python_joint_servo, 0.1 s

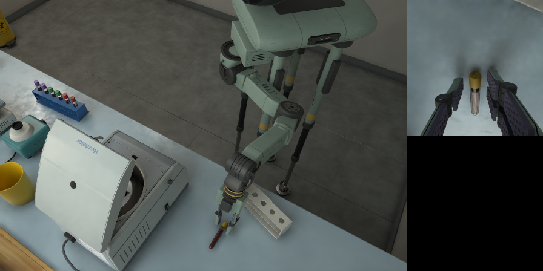R joints -111 96 73 74 93 88 172, 440 640 26, 22 26 -94, -71 71 3, 34. Torso joints 591. Camera 594 1041 1058, -13 -59 -79, -98 22 -1
arm.servo_j([-1.938, 1.675, 1.278, 1.289, 1.627, 1.540, 3.003])
arm.gripper.move(0.034)
torso.move(0.591)

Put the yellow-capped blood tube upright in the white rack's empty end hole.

arm.gripper.move(0.000)
